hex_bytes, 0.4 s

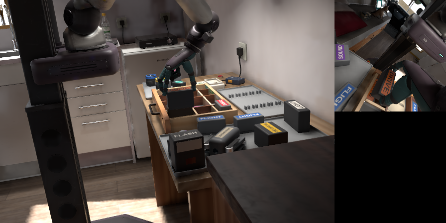R 12 295 1123, 0 100 -1, -99 0 -15, 85, tips 15 -2 125, 24 99 126, 6 96 125, -10 42 56, -22 42 51. Base. Camera 1195, -3 31 95, 100 10 0

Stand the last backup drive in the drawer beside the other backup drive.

7F37FBA3F80080080046C800800800800800800800800800800800800800800800800800800
